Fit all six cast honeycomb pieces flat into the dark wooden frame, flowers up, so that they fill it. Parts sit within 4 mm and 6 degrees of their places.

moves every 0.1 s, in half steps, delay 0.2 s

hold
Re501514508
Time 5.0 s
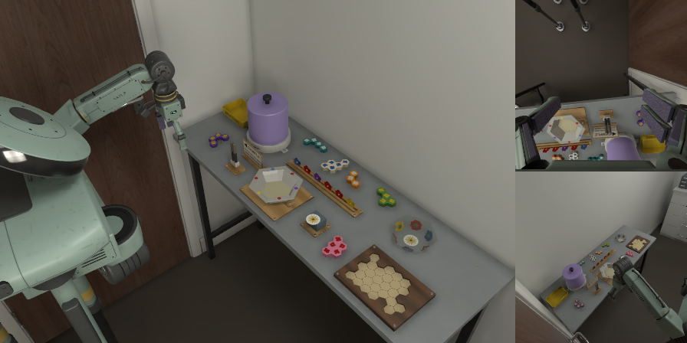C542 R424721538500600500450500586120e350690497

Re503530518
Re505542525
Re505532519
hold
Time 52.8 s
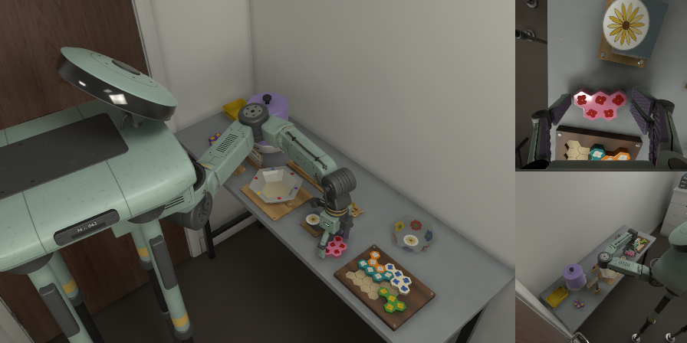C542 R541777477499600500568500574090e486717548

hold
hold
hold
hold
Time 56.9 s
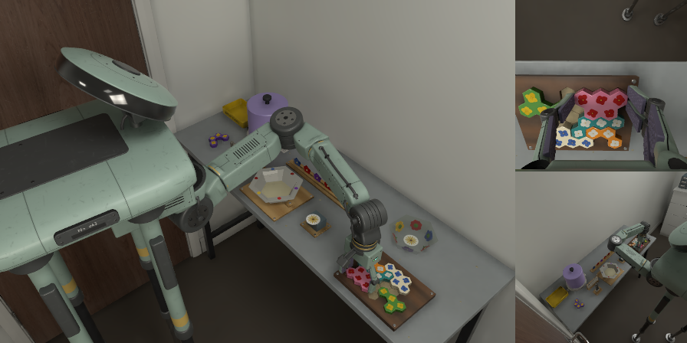C542 R554775444500600500440500580082e511705523

hold
R500502500500500500510
R500502500500500500506
hold
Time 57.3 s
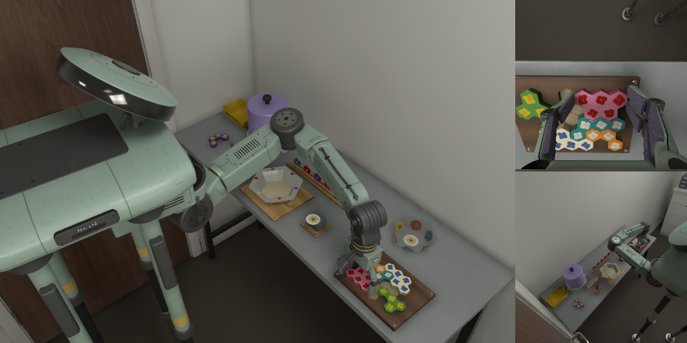C542 R554775444500600500440500580083e511705523

hold
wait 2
R499480502
R495458506500500500460e489478507
R483440527500498500460e471466523
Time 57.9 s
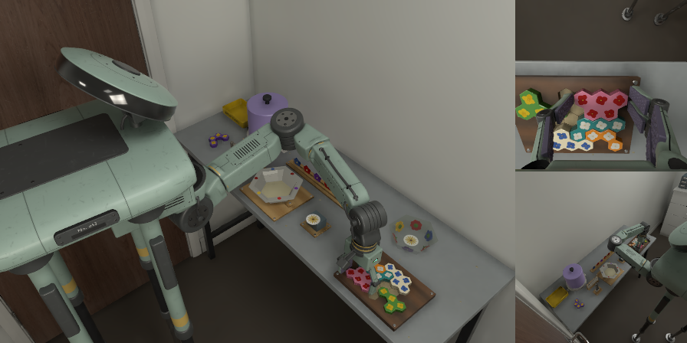C542 R554775444500600500440500580088e510705523

R467436550499498502460e452464543
R455444567499500502460e437474557
R448458579500500500463e427484564
R443472588e414488567
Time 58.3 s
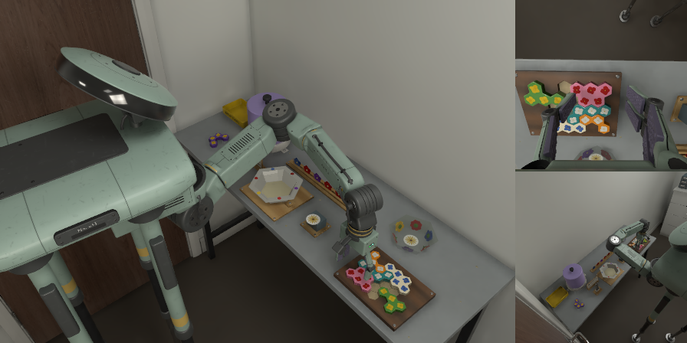C542 R550764450500600499439501579076e504699529

R442480589502498501500
R441484591
R441488591
R439490593e396514551
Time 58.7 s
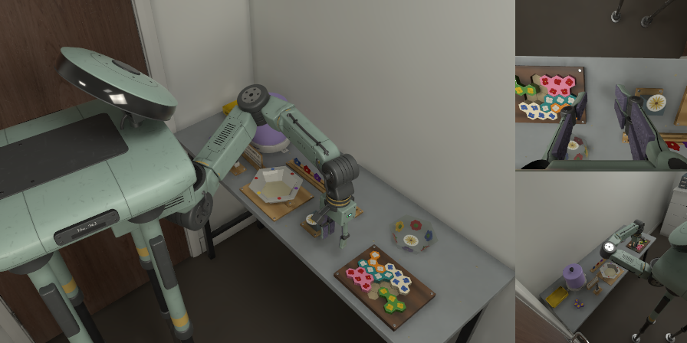C542 R537756471501600500438501579039e481697546

R441490591e392512543
R441488591500498503500e391516535
R442488592e392522528
R443490591e391520519
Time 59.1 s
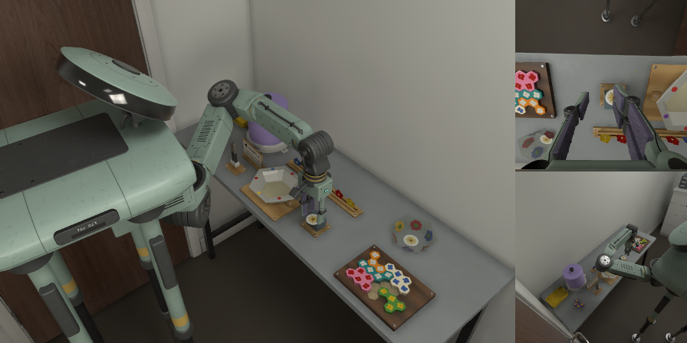C542 R525754488501600499438501579040e463699554

R442490589
R441488591502498501500e392518502
R441488591e386492487
R441488591e392494481
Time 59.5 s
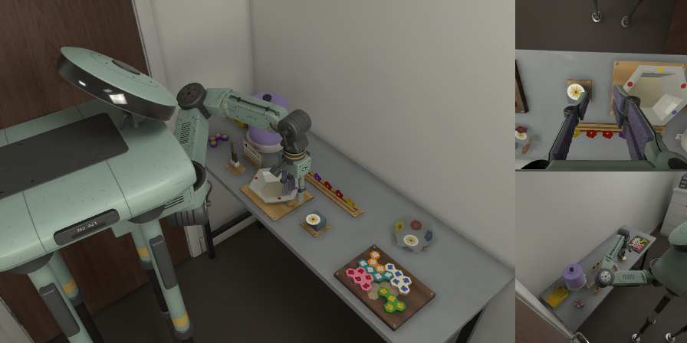C542 R512751508500600499437501578040e438704559

R442488589e399492474
R442490592e407486468
R441488591502498501500e419498470
R442488589e427492466
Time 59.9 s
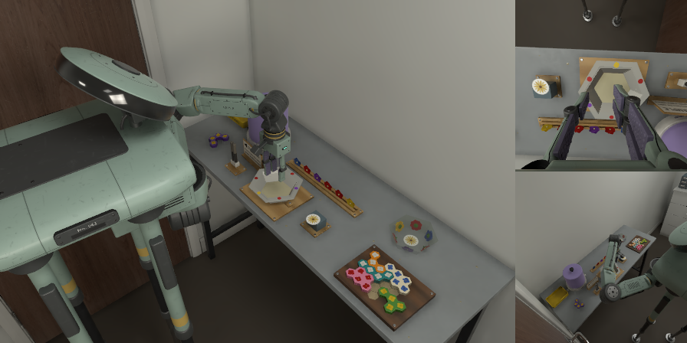C542 R499748528500600499437501578040e414704555

R442490589e435484462
R442488589e447496470
R443488588502498501500e458502476
R443492588e463480469
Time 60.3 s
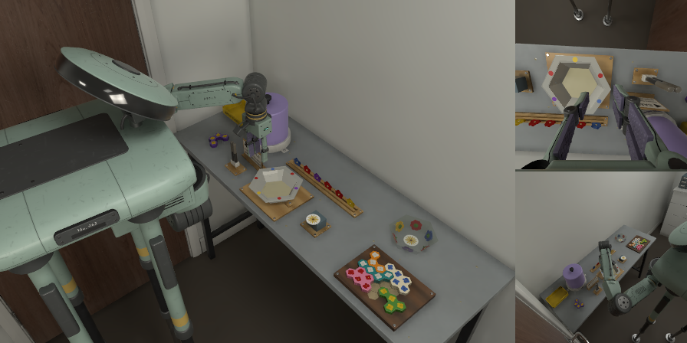C542 R484745551500600499436501577040e395702546

R441494591e469480472
R441496591503498500500e477502484
R443500591e485512493
R445504589e491514498
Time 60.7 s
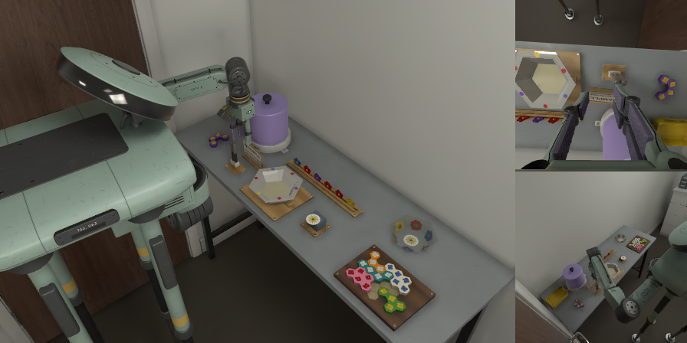C542 R471743571500600499435501576040e388701541

R442508589e496516502
R442516589502498501500e499516504
R445524589e504516508
R450538583e505526512
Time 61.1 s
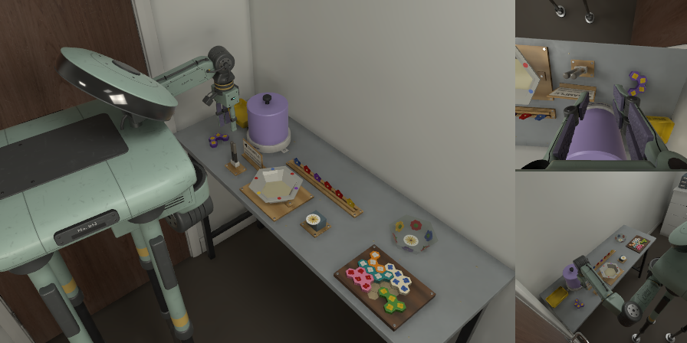C542 R458745591500600499435501576040e386704541

R452552577e504530511
R465566559e502534510
R476574542e501538508
R489562522502498501500e497532503
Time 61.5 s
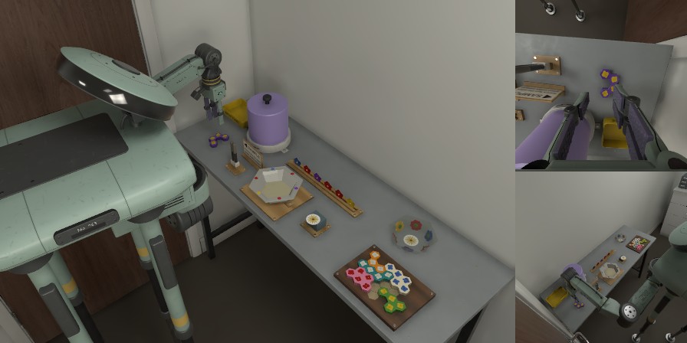C542 R446754608500600499434501575040e387710543

R498542509e497518500
R502520501e499512502
R503506500e497506497
Re500502500
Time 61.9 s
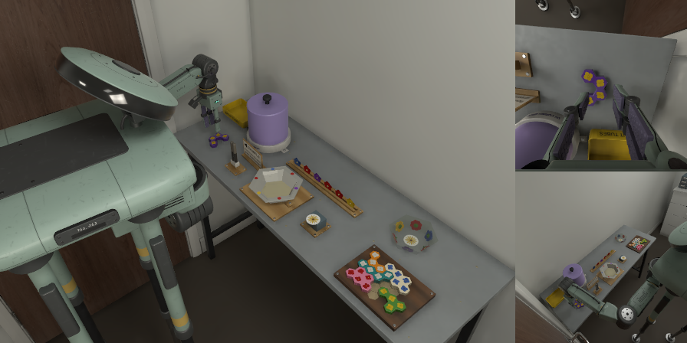C542 R444766612499600499434500575040e387715544

hold
R500500500
R500510500
R502520501
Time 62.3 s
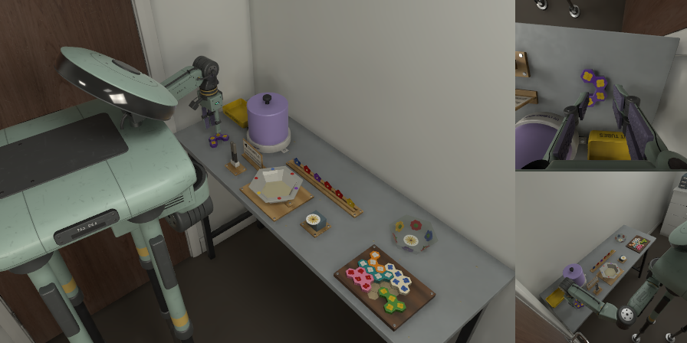C542 R444766612499600499434500575040e387716544

R502532501
R501540498501498498500e496516499
R500534500
R500522500500500500500
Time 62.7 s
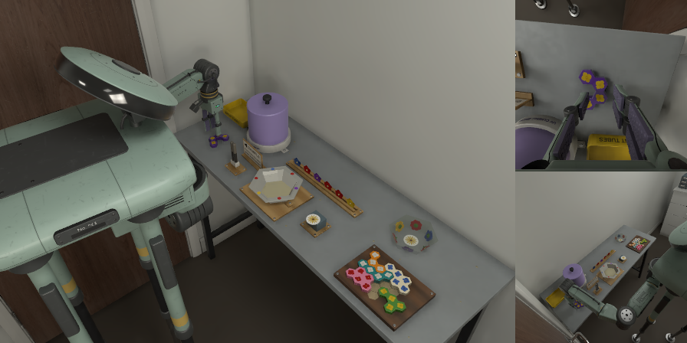C542 R444771613499600499434500575040e386719544

R500510500
hold
hold
R500500500500500500475
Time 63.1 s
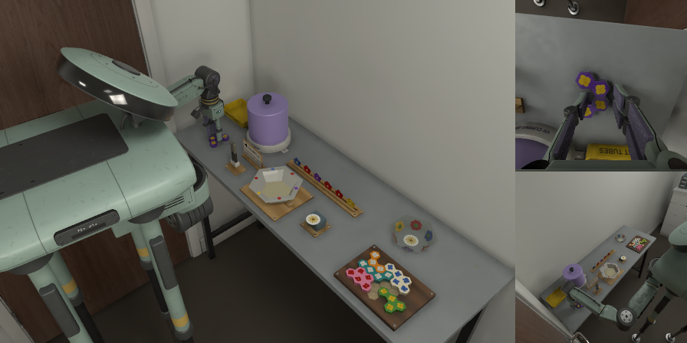C542 R444775612500600500433500575040e386720544

hold
hold
hold
hold
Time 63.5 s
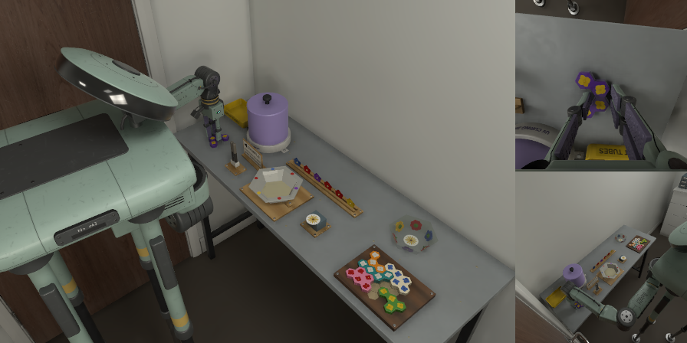C542 R444775612500600500433500575028e386720544

hold
hold
hold
hold
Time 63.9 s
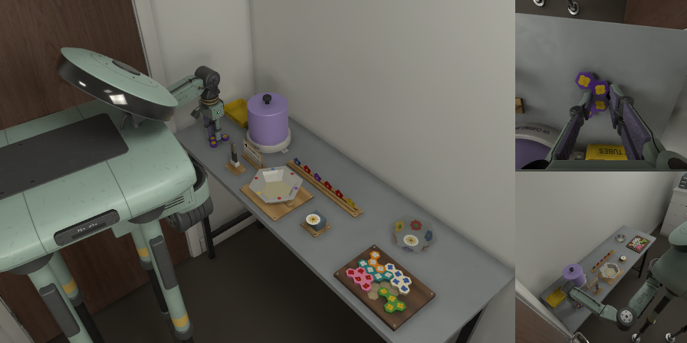C542 R444775612500600500433500575027e386720544

hold
R500480500
R501456498500502500500
R509426489500504500500e504460498
R516410477500508500500e504450495
R526406462500508500500e505454497
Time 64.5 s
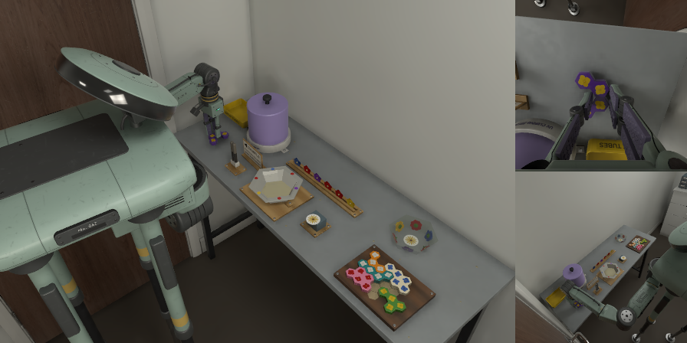C542 R445769612500600500434500575027e387716544

R538412448498508499500e504456493
R545430436497508500500e504462493
R554442425499508502500e505466494
R559456419500508500500e505474497
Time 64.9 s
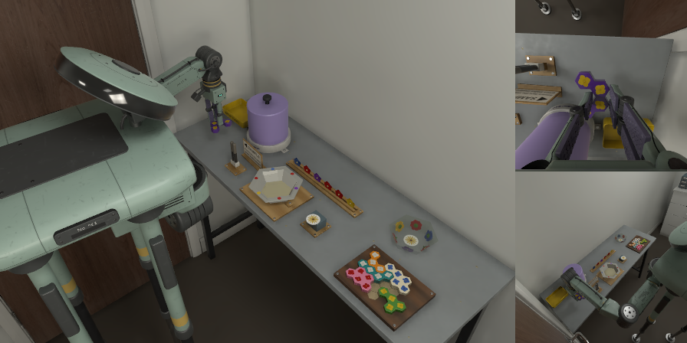C542 R451749603500600500439500579027e387706542

R563468414498508499500e508480499
R564476413498508499500e513482503
R564482413497508500500e518482507
R564490413497508500500e521482509
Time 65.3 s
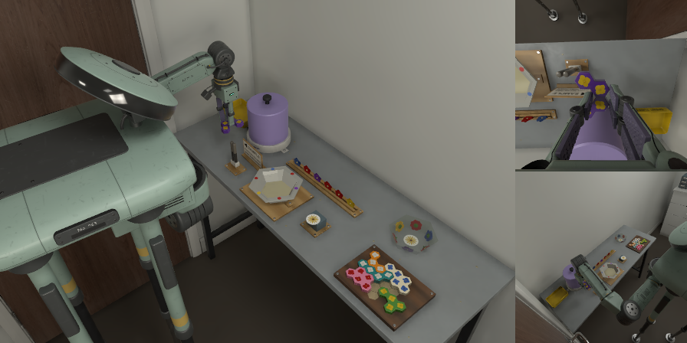C542 R463740587499600501443499582027e388701541

R567494410498508499500e527484512
R567498410498508499500e531484513
R567500410498508499500e539482516
R568504408498510499500e544482518
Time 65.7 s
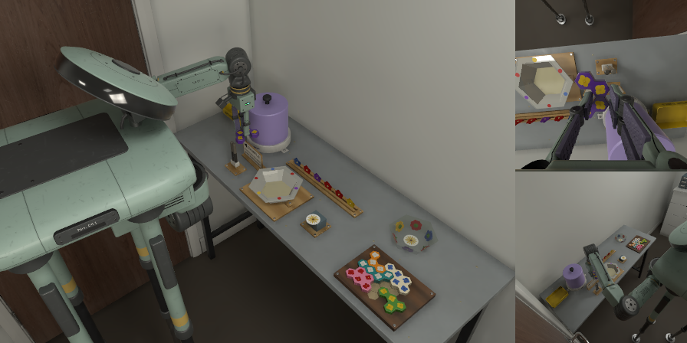C542 R479737565499600501449499586027e395696544

R565506411498508499500e550480518
R565508411498508499500e556482520
R567510410498508499500e566480521
R567512410498508499500e578498528
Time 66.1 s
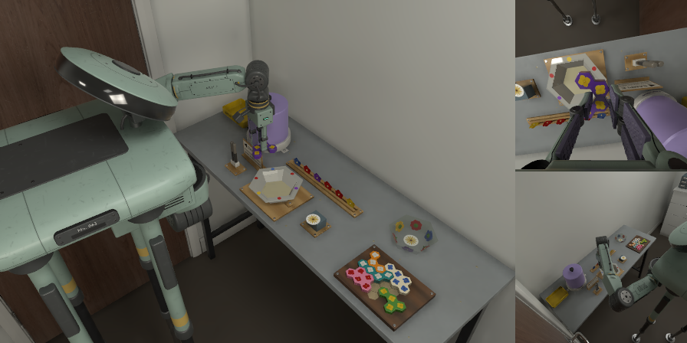C542 R493738545499600501454499589027e406691548

R565514411497508497500e585514531
R564516413497508500500
R564516410497508500500e602508521
R564516410498508499500e607518518
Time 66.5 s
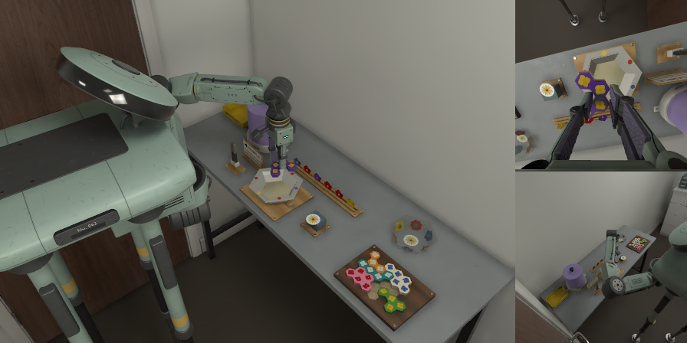C542 R507741526499600500460500592027e425690553

R565518411500508497500
R564518413498508499500e612512499
R564518413498508499500e616524494
R564520413498508499500
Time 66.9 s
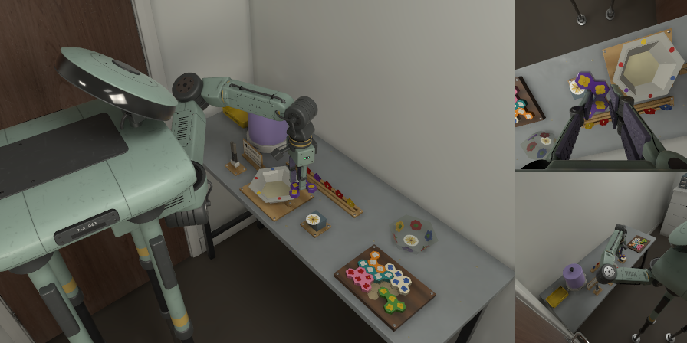C542 R522745506499600500466500594027e450693555

R564520413498508499500
R564518413501510498500
R564518413501508498500e598492454
R565518411498508499500e594494445
